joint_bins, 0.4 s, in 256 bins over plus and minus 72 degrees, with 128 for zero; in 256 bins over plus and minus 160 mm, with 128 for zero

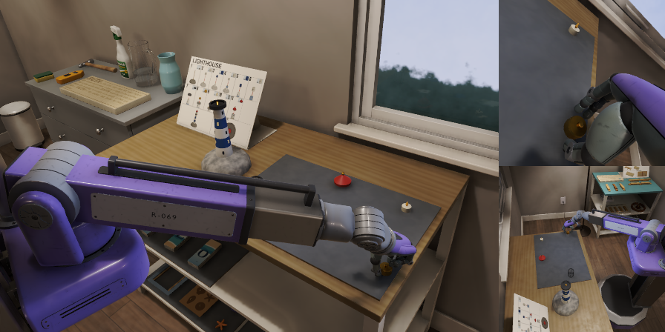R joints 36 75 112 29 -47 -50, 626 -320 824, 0 0 -100, 100 0 0, 39, tips 15 18 122, 24 73 123, 6 72 122, -9 31 78, -18 32 69. Torso joints 676. Camera 23 -703 1565, 45 71 -54, 81 -58 -9

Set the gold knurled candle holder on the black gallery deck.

128 128 128 128 128 128 76 128 133 128 128 122 128 128 123 128 128 128 128 128 128 128 128
